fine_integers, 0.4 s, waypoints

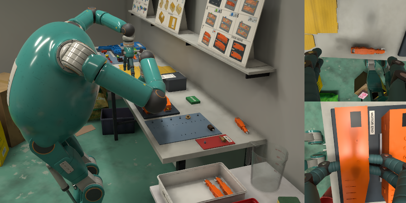R 381 -1 39, 3 23 -97, 100 -1 3, 42, tips 0 -31 130, 12 28 130, -12 28 130. L 368 273 106, -1 0 -100, 0 -100 0, 126, tips 0 75 145, 12 -74 147, -12 -74 147. Base. Camera -22 -1415 661, 27 88 -39, 95 -30 -2
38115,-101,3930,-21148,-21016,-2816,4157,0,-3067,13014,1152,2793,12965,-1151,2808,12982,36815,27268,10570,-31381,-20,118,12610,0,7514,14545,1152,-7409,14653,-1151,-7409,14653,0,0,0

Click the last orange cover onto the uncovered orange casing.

38057,-113,2208,-21140,-21020,-2824,2704,0,-867,11713,1151,893,12365,-1151,1085,12303,36806,27254,10578,-31381,-18,117,12610,0,7515,14544,1151,-7409,14653,-1152,-7409,14653,-4,2,0
